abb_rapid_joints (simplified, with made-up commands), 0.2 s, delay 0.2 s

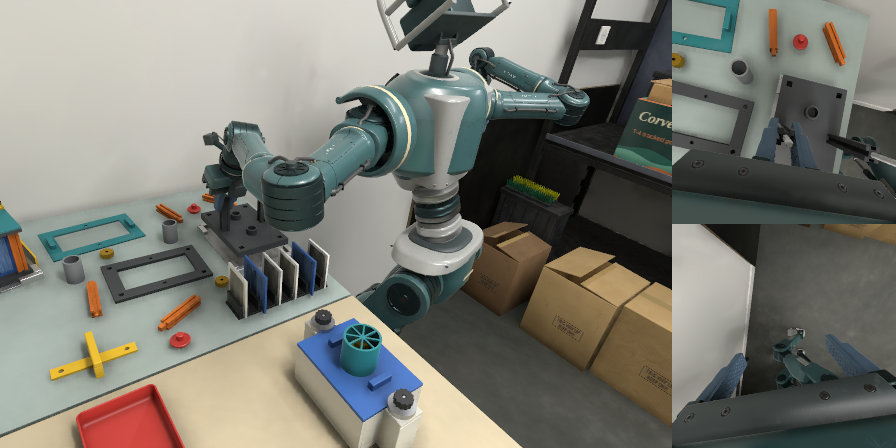R joints 88 144 -68 137 -73 103 -104, 102 -469 217, 0 0 -100, -98 -18 0, 110. L joints 95 108 -101 141 -105 63 -160, 319 365 117, 41 -10 -91, -25 -97 -1, 18. Torso joints 381. Base. Camera -401 967 613, 49 -72 -49, -79 -60 11
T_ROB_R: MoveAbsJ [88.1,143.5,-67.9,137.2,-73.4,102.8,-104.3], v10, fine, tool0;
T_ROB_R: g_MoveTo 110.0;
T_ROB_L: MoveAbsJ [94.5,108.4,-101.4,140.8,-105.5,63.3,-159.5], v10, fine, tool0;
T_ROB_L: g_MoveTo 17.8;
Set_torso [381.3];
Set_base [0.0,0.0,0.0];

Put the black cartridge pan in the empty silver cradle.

T_ROB_L: MoveAbsJ [94.0,108.2,-102.0,140.4,-105.3,62.1,-160.9], v20, fine, tool0;
T_ROB_L: g_MoveTo 0.0;
